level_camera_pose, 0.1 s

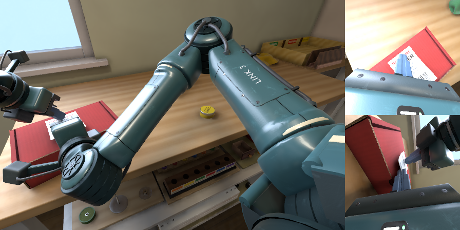R -240 263 296, -62 26 74, -17 -97 20, 0. L -302 263 366, 9 82 57, 98 1 -17, 0. Base. Head -37 36. Camera 349, 0 58 81, 100 0 0
R440566324438526574483403520000 L425566342509582557598501483000 B500500500 E500500

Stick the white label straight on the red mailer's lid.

hold
